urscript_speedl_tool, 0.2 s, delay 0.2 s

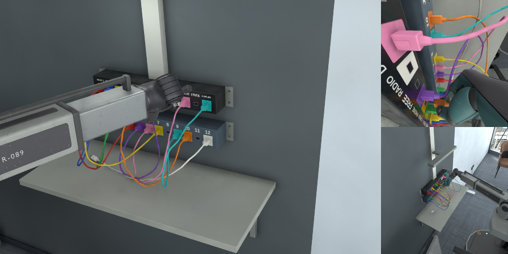R -183 557 1277, -44 -3 90, -23 97 -8, 0, tips 14 37 123, 16 60 122, 7 33 70, -8 29 64, -17 31 56. Base. Camera 820, -2 46 89, 100 5 0

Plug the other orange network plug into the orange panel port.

speedl(in_tool([0.000, 0.000, 0.002, 0.00, 0.07, -0.04]), a=5)
rq_move(255)
set_thumb([0.000, 0.008, -0.004])
set_index([0.001, -0.005, -0.003])
set_middle([0.000, 0.000, 0.000])
set_ring([0.000, 0.000, 0.000])
set_little([0.000, 0.000, 0.000])
set_base([0.000, 0.000, 0.00])
